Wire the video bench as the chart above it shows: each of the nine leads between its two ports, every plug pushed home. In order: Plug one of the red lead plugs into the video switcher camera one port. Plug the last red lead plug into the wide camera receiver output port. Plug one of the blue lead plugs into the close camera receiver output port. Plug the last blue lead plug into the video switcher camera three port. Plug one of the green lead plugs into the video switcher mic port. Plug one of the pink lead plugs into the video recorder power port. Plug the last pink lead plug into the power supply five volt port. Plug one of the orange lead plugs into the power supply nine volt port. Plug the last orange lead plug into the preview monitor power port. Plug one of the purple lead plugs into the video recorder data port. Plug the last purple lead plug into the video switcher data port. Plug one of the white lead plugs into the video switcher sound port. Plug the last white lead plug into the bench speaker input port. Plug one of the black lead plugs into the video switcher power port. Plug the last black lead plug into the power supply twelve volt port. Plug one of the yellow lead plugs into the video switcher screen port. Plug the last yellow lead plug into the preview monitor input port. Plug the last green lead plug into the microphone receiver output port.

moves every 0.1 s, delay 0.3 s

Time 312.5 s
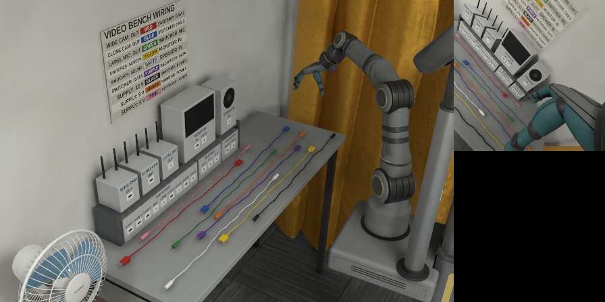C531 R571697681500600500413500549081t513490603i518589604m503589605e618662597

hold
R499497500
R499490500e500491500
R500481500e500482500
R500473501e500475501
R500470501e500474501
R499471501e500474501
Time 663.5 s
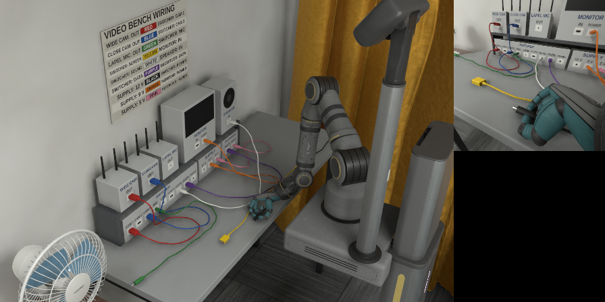C531 R525787618468579448415500553002t514527590i515548592m506537554e574675635

R475477465500502500500t501504499i501496498m500501499
R479483471t501505498i501495497
Rt501506498i501494497
Rt501507497i501493496
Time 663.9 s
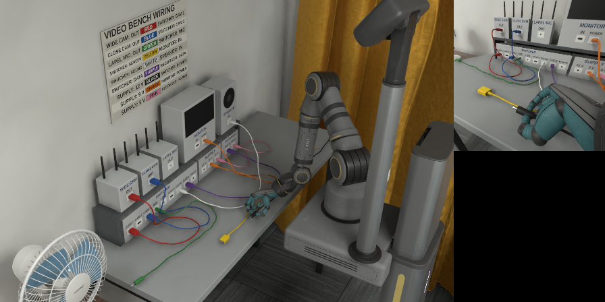C531 R521781613467579448416500554002t514527590i515548592m506537554e572669630

Rt501504499i501496498
Rt501503499
hold
B501496500
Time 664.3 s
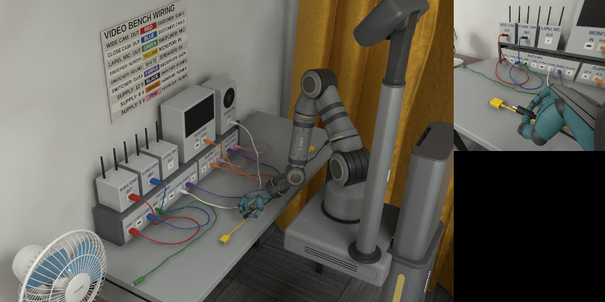C531 R516777605466579449416500555002t515528590i515547591m506538553e569665625

Ri500497498 B504484500
B508469500
B511459500
B511459500
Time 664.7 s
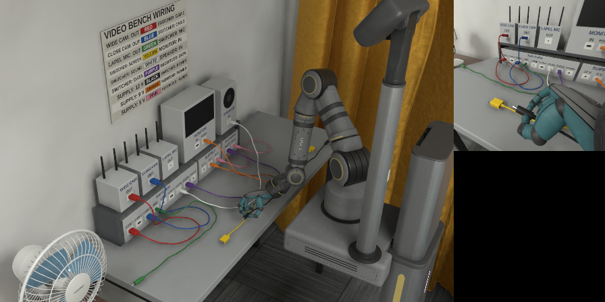C531 R516777606466579449416500555003t515527590i516547591m506538553e569665625

B508467500
B504483500
hold
hold
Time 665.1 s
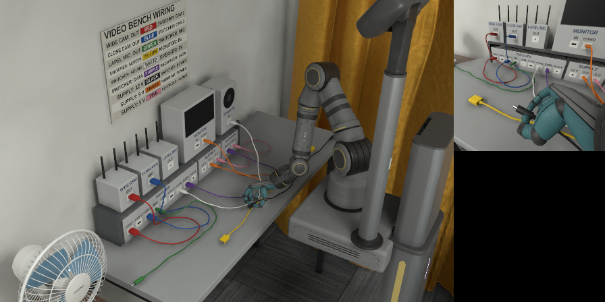C531 R521777621466579448416500555003t515527590i515548591m506538553e574665640

hold
hold
hold
hold
